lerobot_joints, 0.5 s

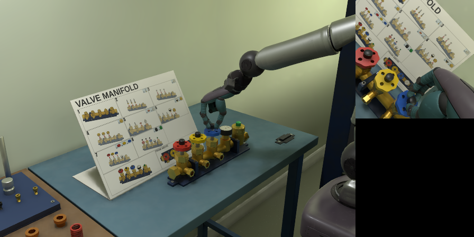R joints 13 3 21 111 7 30 -12, 501 89 142, 0 0 -100, 97 26 0, 9, tips 16 33 124, 25 57 126, 6 58 125, -10 43 56, -22 42 51. Torso joints 604. Base. Camera -217 966 632, 65 -65 -38, -71 -70 -1
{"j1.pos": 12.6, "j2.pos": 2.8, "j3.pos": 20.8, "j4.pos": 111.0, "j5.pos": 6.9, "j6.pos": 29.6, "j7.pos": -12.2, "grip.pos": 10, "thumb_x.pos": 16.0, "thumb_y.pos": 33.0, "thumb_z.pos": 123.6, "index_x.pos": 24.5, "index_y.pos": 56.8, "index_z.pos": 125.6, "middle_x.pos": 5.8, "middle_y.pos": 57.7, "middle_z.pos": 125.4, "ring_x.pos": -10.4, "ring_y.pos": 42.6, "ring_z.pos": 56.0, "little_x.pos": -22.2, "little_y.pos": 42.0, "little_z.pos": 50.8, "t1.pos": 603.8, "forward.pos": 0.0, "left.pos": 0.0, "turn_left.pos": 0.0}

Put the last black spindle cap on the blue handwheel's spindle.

{"j1.pos": 12.4, "j2.pos": 3.6, "j3.pos": 20.8, "j4.pos": 111.8, "j5.pos": 6.5, "j6.pos": 28.1, "j7.pos": -12.0, "grip.pos": 0, "thumb_x.pos": 16.0, "thumb_y.pos": 40.0, "thumb_z.pos": 121.6, "index_x.pos": 22.9, "index_y.pos": 53.2, "index_z.pos": 124.0, "middle_x.pos": 5.8, "middle_y.pos": 53.7, "middle_z.pos": 123.4, "ring_x.pos": -10.6, "ring_y.pos": 42.8, "ring_z.pos": 55.9, "little_x.pos": -21.8, "little_y.pos": 42.1, "little_z.pos": 50.8, "t1.pos": 603.7, "forward.pos": 0.0, "left.pos": 0.0, "turn_left.pos": 0.0}
